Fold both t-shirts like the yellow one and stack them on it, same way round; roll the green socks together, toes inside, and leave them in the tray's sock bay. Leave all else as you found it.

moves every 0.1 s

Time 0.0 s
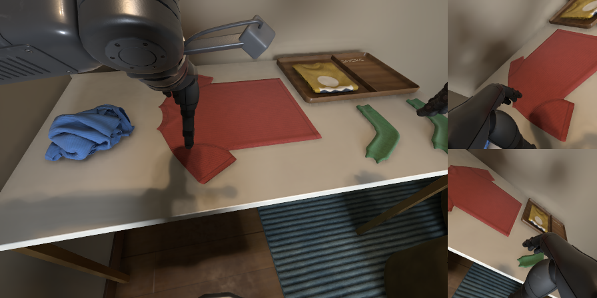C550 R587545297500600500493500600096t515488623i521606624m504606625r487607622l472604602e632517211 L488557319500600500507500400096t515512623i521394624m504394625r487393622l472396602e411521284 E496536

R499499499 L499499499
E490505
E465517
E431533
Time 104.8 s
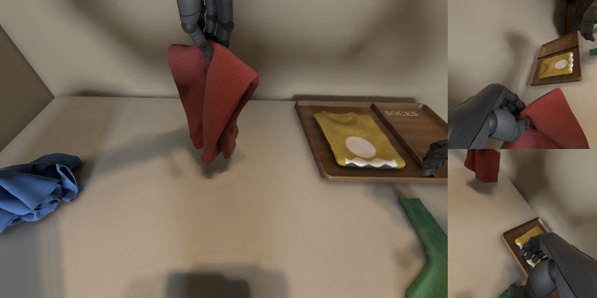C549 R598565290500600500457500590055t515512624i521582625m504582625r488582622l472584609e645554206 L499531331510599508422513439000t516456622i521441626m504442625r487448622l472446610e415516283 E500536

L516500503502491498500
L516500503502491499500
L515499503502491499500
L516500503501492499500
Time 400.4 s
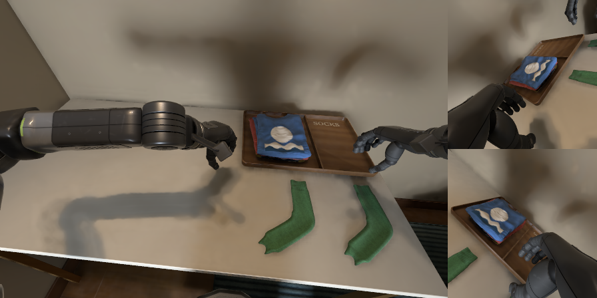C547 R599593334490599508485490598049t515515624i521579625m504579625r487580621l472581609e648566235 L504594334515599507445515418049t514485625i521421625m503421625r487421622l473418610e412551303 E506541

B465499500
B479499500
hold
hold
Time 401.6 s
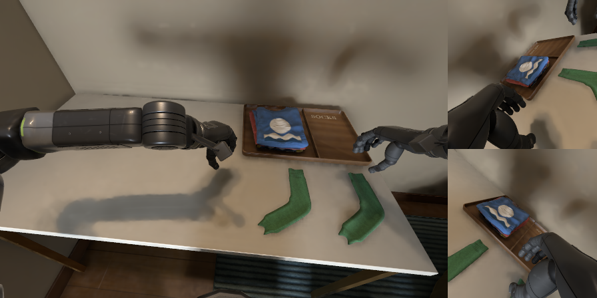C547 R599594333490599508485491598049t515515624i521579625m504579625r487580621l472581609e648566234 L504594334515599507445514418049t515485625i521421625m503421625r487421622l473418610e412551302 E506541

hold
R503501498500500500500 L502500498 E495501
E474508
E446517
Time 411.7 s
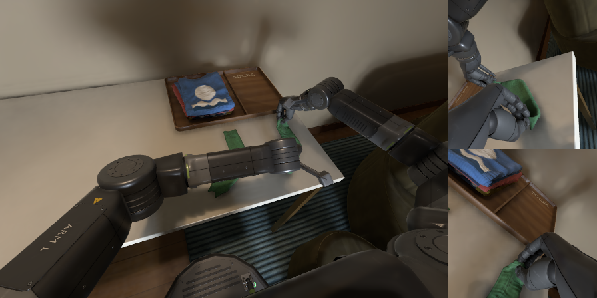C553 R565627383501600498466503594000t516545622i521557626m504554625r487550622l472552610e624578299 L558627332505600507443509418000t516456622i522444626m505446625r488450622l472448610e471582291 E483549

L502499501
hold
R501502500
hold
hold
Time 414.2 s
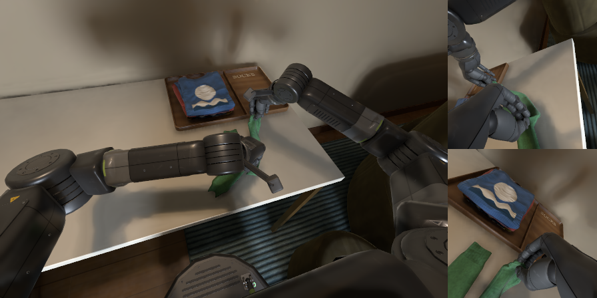C553 R535614373501600498470503595000t516545622i521557626m504554625r487550622l472552610e614581308 L526614322505600508440509421000t516456622i522444626m505446625r488450622l472448610e438579291 E483549

R479508492499501501500 L479506494
R480508492 L480507494499501500500
R482509493 L481508494e453499480
R484510494500500500500 L483509494
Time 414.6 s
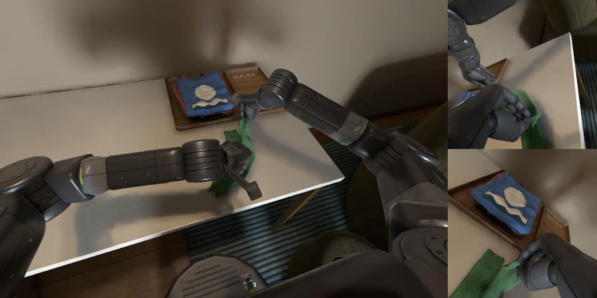C553 R527616370501600497471503596000t516545622i521556626m504554625r487550622l472552610e609584310 L517617319505600507439509421000t516456622i522444626m505446625r488450622l472448610e430580288 E483549

R485510495 L484509495
R487511495 L486509496
R489512495 L487510497
R490513496 L489512497
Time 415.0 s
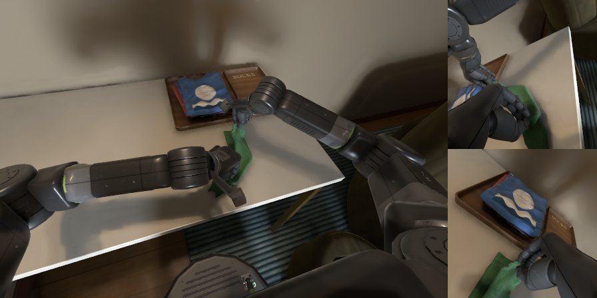C553 R521620368501600497471503596000t516545622i521556626m504554625r487550622l472552610e605587311 L511620317505600507439509421000t516456622i522444626m505446625r488450622l472448610e423581284 E483549

R491514497 L490514497
R492515497 L491515497
R493515497 L492514497
R494514497 L494513498
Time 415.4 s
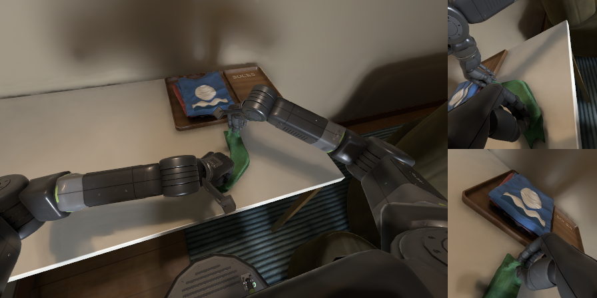C553 R518625367501600497471503596000t516545622i521556626m504554625r487550622l472552610e602590311 L507625316505600507439509421000t516456622i522444626m505446625r488450622l472448610e419584281 E483549

R497510499 L497509499
L499505500
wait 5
L501501501
hold
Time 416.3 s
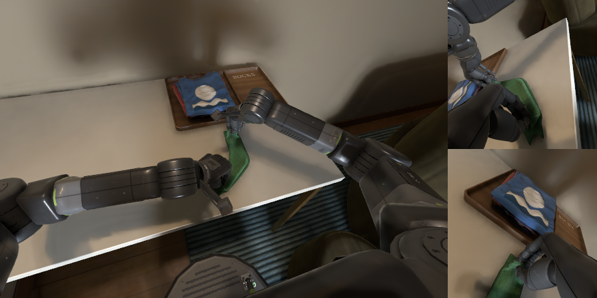C553 R517626367501600497471503596000t516545622i521556626m504554625r487550622l472552610e601591311 L506626315505600507439509421000t516456622i522444626m505446625r488450622l472448610e418585279 E483549

hold
hold
R501504500 L502504501
R501506501 L502505501m500504498
R501506501500500500500t501507497i499491497m500498499r500502500l500502500 L501505499t501492497i499508497m500502499r500497500l500498500
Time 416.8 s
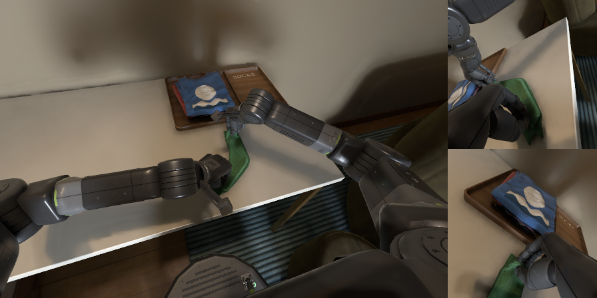C553 R517627367501600497471503596000t516545622i521557626m504554625r487550622l472552610e601591311 L506627316505600507439509421000t516456622i522444626m504446625r488450622l472448610e418585279 E483549

R501504503501500500500t500498501i500498499m500502500r500506500l500505500 L499503498499500501500t500501500i499502498m500498500r500494500l500495500
R500502503503500501500t499487502i500506499m500509500r500511500l500512500 L497502496497500503500t499513502i499493500m500490501r500487500l500488500
R500501504504500502500t499490503i500502500m500504501r500507500l500505499 L497500495496500503500t499509503i499498500m500496501r500493500l500493500
R500499504505500502500t499486501i500508500m500508500r500509500l500506499 L497499493496501503500t500513502i500492500m499493500r500491500l500492500
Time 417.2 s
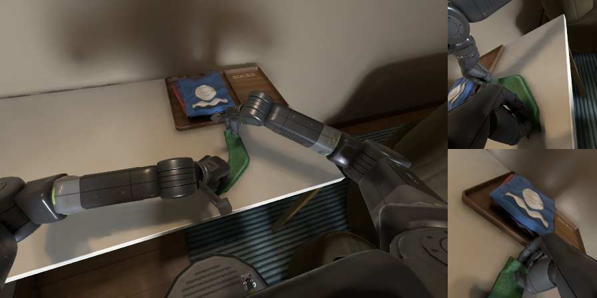C553 R516627369499600502471498596011t515534624i521560625m504560625r487560621l473561609e601591311 L505627313502600503439504421010t515466624i521440626m504440626r488440622l472439610e418584279 E483549

R501497504505500502500t500495500i500503500m500502500r500504500l500504500 L496498493496500503500t500504501i500498500m500498500r500497500
R501493503504500501500t500492500i500508500m500507500r500508500l500510500 L496494494t500508500i500493500m500493500r500493500l500492500
R503488502503499501500t500499500i500502500m500502500r500502500l500504500 L498491496t500501499i500499500m500499500r500499500l500498500
R506482501501498501500t500494500i500506500m500507500r500506500l500507500 L501489499502500499500t500506500i500494500m500494500r500494500l500494499e471490484
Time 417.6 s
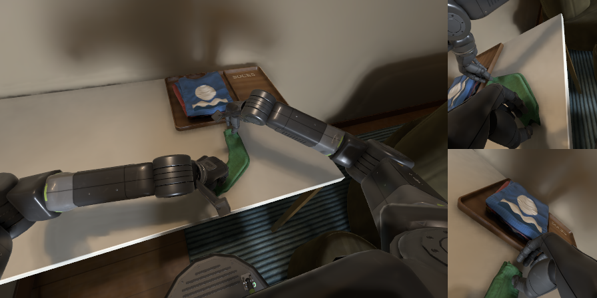C553 R516623370498600507470492595023t515528624i521566625m504566625r487566621l472568609e602591310 L503624311500600501439501421021t515472624i521435625m504435625r488435622l472432610e417581280 E483549

R511479500500496500500t500498500i500502500m500502500r500502500l500502500 L503489502504500497500t500501500i500499500m500499500r500499500l500499499
R514477500500495500500t500494500i500505500m500505500r500505500l500505500 L504491504505500496500t500506500i500493500m500493500r500493500l500493500
R517476500500495500500t500498500i500502500m500502500r500502500l500502500e496486511 L504494505504500497500t500502500i500498500m500498500r500498500l500498500
R521477500500496501500t500496500i500504500m500504500r500504500l500504500e500485509 L504497505503500498500t500507500i500493500m500494500r500493500l500493500
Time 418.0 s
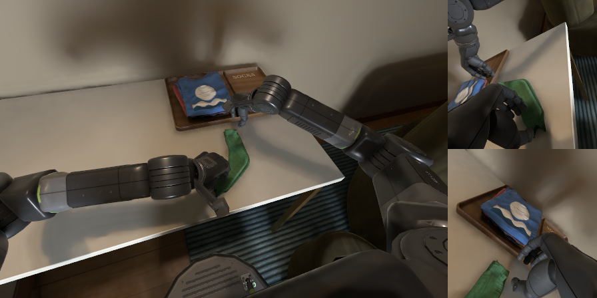C553 R522613370498600508464492593033t515523624i521570625m504571625r487571622l472573609e607586310 L504620313505600507439508421031t515476625i521430625m504430625r488429622l472427609e415580280 E483549

R526476500500496501500 L504498504502500498500t500510500i500490500m500490500r500490500l500490500
R529477500499496502500 Lt500511500i500490500m500490500r500490500l500490500
R531478501499496502500t500498500i500502500m500502500r500502500l500502500 L502501501m500493500
R531480501499496502500m500501500 Li500497500
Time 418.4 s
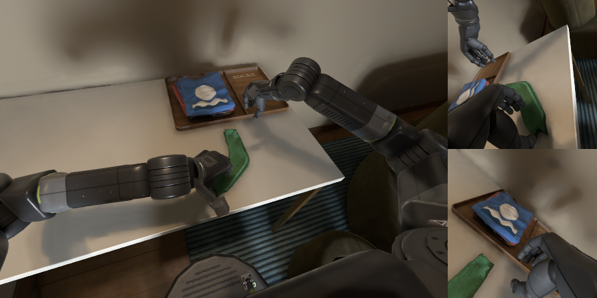C553 R532602370495600508460491591038t514520624i521574625m504574625r487574622l472576609e617578307 L504619313506599508439510421053t515487625i521420625m504419625r487419622l472417609e415581280 E483549

R529483500499496502500t501498500m500501500
R527486500499497502500m500501500l500501500
R525489499499497501500i500501500r500501500l500501500
R523490499499497501500t500499500m500501500
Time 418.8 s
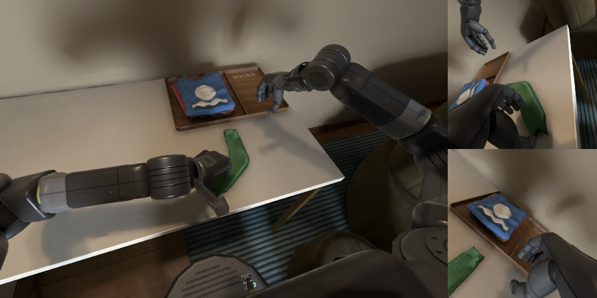C553 R542596370493600507456491589041t515519624i521575625m504575625r487575622l472577609e625572301 L504619313506599508439510421054t515488625i521419625m504419625r487419622l472417609e415581280 E483549

R522492499499496501500t500499500i500501500m500501500r500501500l500501500
R521493498499497502500
R519495498498497502500t500499500i500501500m500501500r500501500l500501500
R518496497498497502500t500499500l500501500
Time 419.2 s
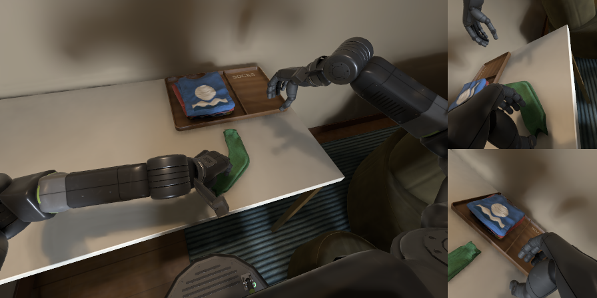C553 R549592369490599506453491588043t515518624i521576625m504576625r487576622l472578609e630568297 L504619313506599508439510421054t515488625i521419625m504419625r487419622l472417609e415581280 E483549

R516498498499497501500
R511501498
hold
R502503499499499501500
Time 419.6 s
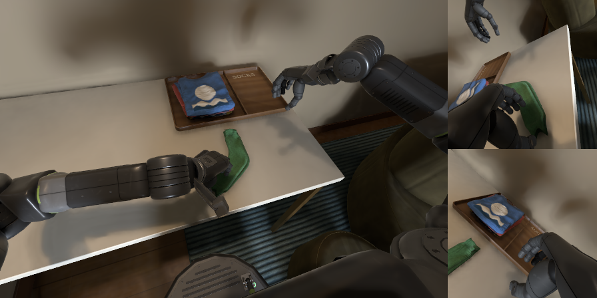C553 R552591369490599505451490587043t515518624i521576625m504576625r487576622l472579609e632565294 L504619313506599508439510421054t515488625i521419625m504419625r487419622l472417609e415581280 E483549

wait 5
R502504499
hold
hold
hold
L501504500501500500500t500497500i500501500m500501500r500502500l500502500
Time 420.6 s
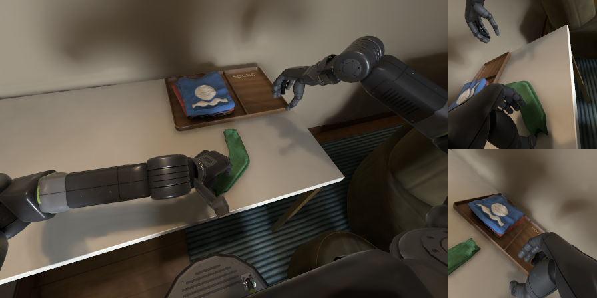C553 R552591369489599505451490587043t515518624i521576625m504576625r487576622l472579609e632565294 L504619313506599508439511421054t515488625i521419625m504419625r487419622l472417609e415581280 E483549

L501507499t501492500i500504500m500502500r500504500l500504500
L500510498502500499500t500495500i500505500m500505500
L500511499t500496500i500503500m500502500r500505500l500504500
L500513499501500499500t500499500i500502500m500502500r500502500
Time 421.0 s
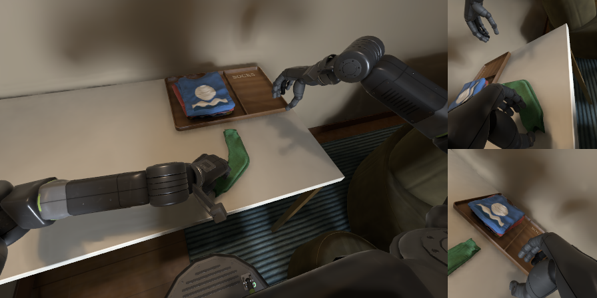C553 R552591369489599505451490587043t515518624i521576625m504576625r487576622l472579609e632565294 L504623313507599511439513422044t515482625i521423625m504422625r488424622l472422609e414583278 E483549

L501513499501500499500r500503500l500503500
L501513499t500495499i500504499m500503499
L501513500t500498500i500502500m500502500r500502500l500502500
L501513501t500498500m500501500
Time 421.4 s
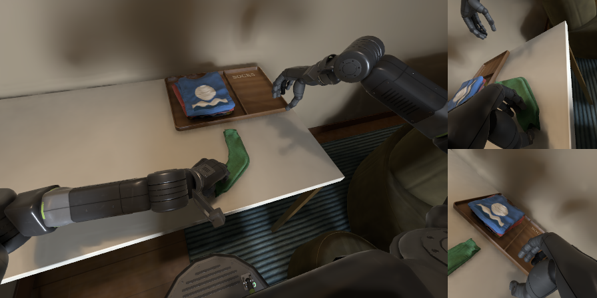C553 R552591369489599505451490587043t515518624i521576625m504576625r487576622l472579609e632565294 L504627313508599512439514422039t515479624i521426625m504425625r488426622l472424609e414587275 E483549

L501512500t500493499i500503500m500502500
L501510500t500499500i500501500m500501500
L501509501t500502500i500501500m500502500
L502506501
